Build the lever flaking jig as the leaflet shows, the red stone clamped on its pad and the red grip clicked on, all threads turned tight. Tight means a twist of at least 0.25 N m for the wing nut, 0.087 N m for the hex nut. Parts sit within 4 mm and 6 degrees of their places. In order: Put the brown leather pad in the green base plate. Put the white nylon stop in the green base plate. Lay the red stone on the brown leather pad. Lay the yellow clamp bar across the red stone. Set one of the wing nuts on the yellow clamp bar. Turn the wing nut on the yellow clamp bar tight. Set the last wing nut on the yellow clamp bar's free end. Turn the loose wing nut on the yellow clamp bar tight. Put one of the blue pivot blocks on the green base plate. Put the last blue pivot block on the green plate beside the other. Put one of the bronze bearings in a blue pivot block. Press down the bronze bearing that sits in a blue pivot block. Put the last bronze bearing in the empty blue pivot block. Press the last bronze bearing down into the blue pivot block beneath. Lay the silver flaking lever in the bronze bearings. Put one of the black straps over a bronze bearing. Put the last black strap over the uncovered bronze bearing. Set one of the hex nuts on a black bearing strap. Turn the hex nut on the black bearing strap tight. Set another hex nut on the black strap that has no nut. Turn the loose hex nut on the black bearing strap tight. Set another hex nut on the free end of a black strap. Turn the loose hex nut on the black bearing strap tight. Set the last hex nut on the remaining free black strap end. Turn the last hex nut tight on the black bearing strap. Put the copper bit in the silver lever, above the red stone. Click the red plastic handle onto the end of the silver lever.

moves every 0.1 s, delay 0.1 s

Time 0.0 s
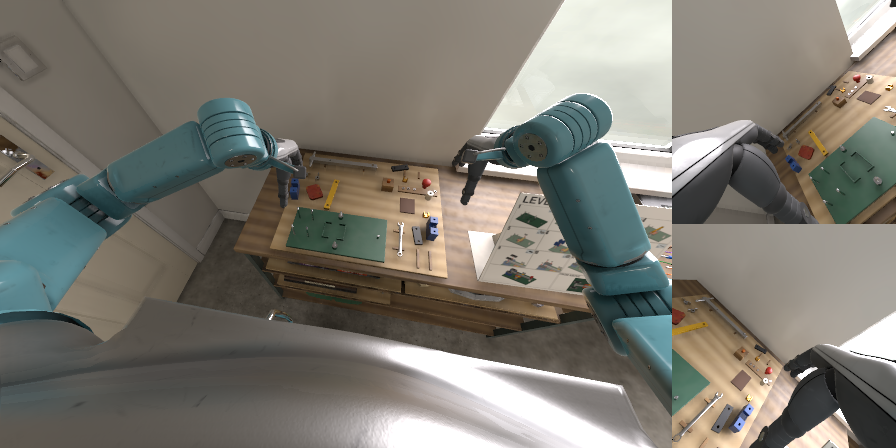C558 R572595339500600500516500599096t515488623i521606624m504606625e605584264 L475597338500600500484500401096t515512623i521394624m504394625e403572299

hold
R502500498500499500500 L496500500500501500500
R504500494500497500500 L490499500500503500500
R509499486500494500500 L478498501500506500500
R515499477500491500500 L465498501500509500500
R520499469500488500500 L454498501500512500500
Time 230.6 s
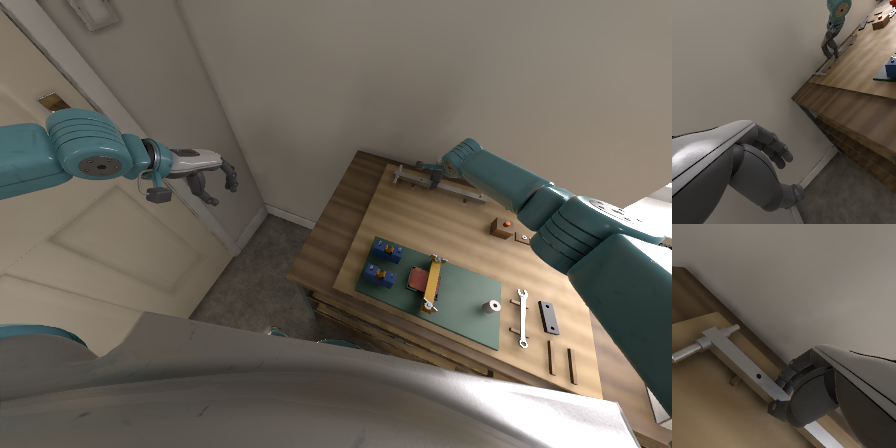C558 R581639377500600499540500592014t515533624i523562625m506562625e587568286 L436599332500600500451500413033t515477624i523430626m507429626e369539264

R500470500
R500468500
R500472501
R499482500
R499491500
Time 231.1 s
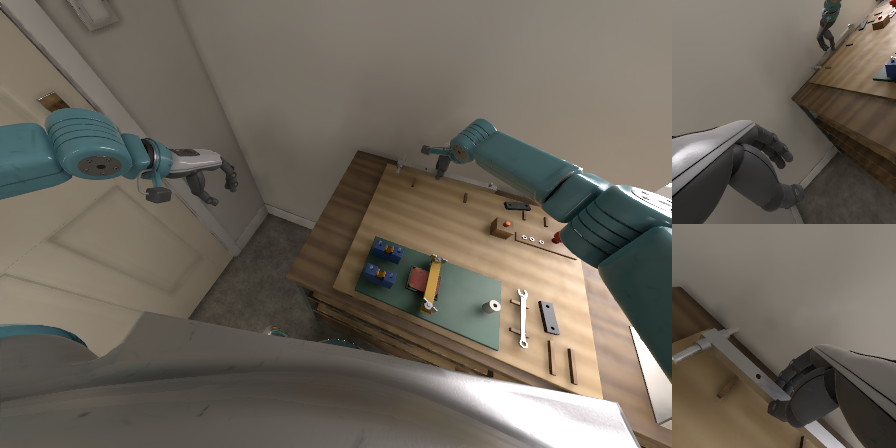C558 R581626377501600500540500592014t515533624i523562625m506562625e593562286 L436599332500600500451500413033t515477624i523430626m507429626e369539264

hold
hold
hold
B500499495
B499496482
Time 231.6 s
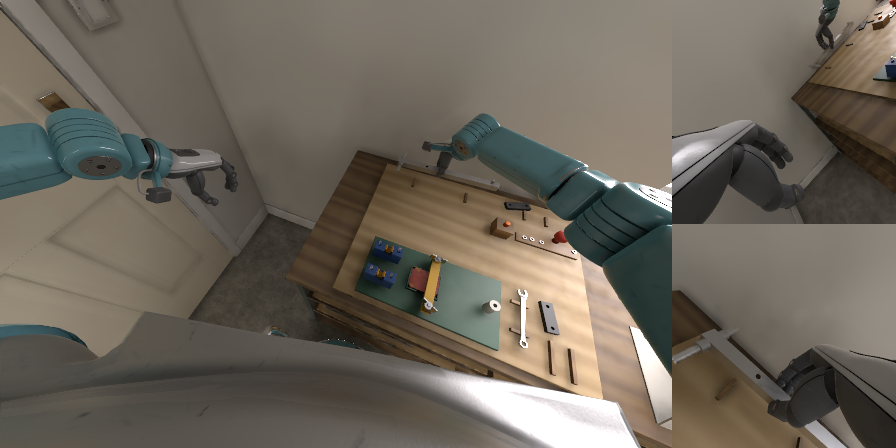C558 R581626377501600500540500592014t515533624i523562625m506562625e593562286 L436599332500600500451500413033t515477624i523430626m507429626e369539264

B499493464
B499490449
B498488443
B498488444
B499491453
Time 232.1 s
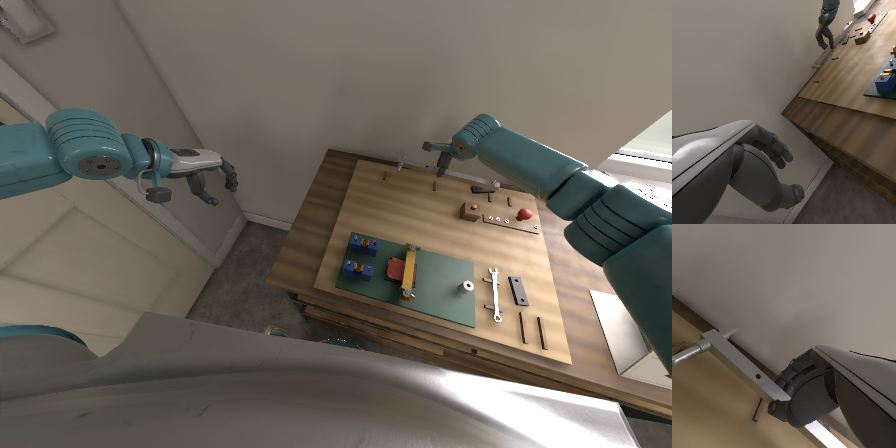C558 R581626377501600500540500592014t515533624i523562625m506562625e595562284 L436599332500600500451500413033t515477624i523430626m507429626e371539267

B499494468
B499498487
hold
hold
hold
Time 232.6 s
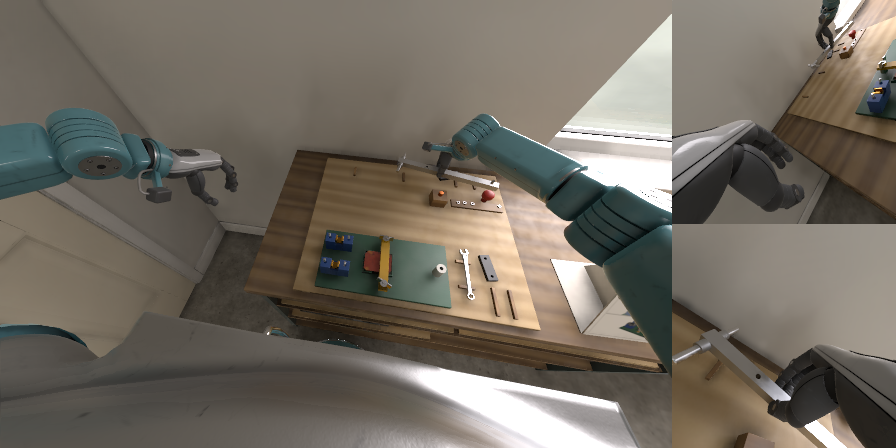C558 R581626377500600500539500592014t515533624i523562625m506562625e593562286 L436599332500600500451500413033t515477624i523430626m507429626e369539264

hold
hold
hold
hold
hold
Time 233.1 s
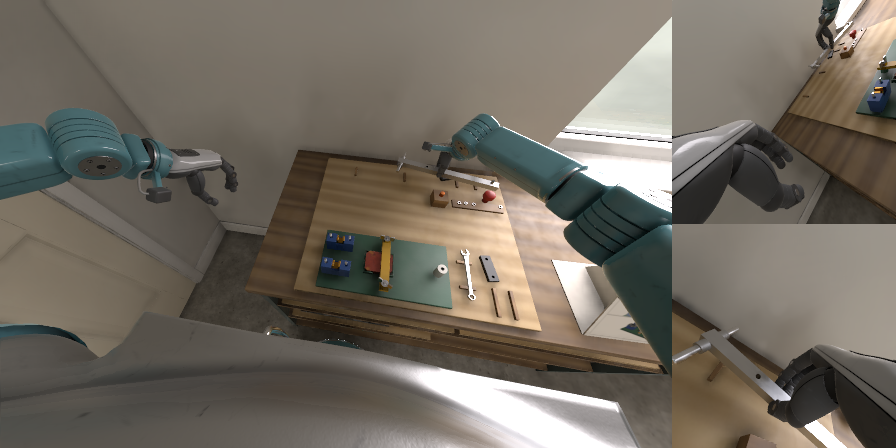C558 R581626377501600500540500592014t515533624i523562625m506562625e593562286 L436599332500600500451500413033t515477624i523430626m507429626e369539264

R499491499
R497484496
R490479487500499500500
R483479475500497500500t502528488m499486494
R475485464500496500500
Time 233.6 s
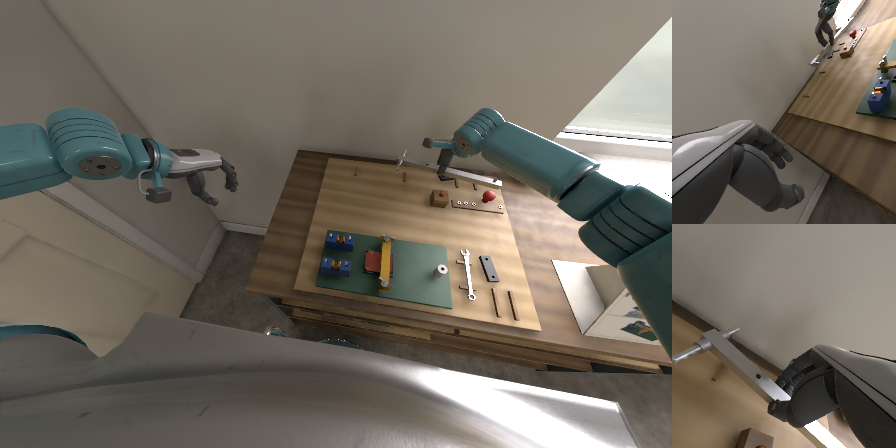C558 R578620374501600500538500592014t515533624i523562625m506562625e596561285 L436599332500600500451500413033t515477624i523430626m507429626e369539264

R470493457500496500500
R467497454500496501500e518503485
R468497454499496501500e514502487
R468497454499495500500e510503490
R467499454499495500500e506505492
